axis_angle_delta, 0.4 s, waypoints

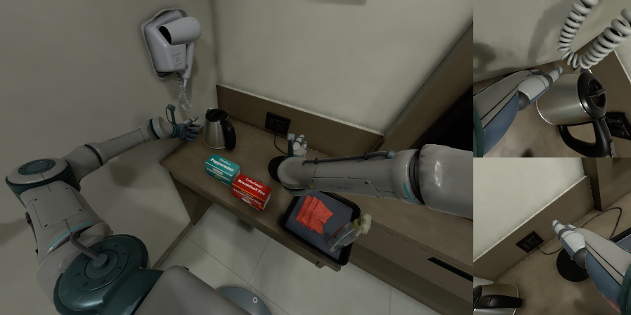R 590 115 190, 49 76 -42, 75 -61 -24, 26, tips 56 104 74, 27 140 92, 4 150 97, -17 142 93, -40 121 80. L 616 481 108, 61 -72 -33, -50 -68 54, 27, tips 69 -87 87, 31 -125 106, 6 -133 112, -21 -126 108, -45 -107 94. Camera 120 38 627, 59 32 -74, 47 -88 0

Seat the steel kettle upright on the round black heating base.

right position: 1.2 2.1 -1.5; rotation: 0.59 0.20 -0.78 17.5; thumb: 0.1 0.0 0.0; index: 0.0 0.1 0.0; ring: 0.0 0.0 0.0; little: 0.0 0.0 0.0
left position: -0.1 0.0 -0.1; rotation: 0.98 0.19 0.09 0.1; gripper: 2.7; thumb: 0.0 0.0 0.0; index: 0.0 0.0 0.0; ring: 0.0 0.0 0.0; little: 0.0 0.1 0.0
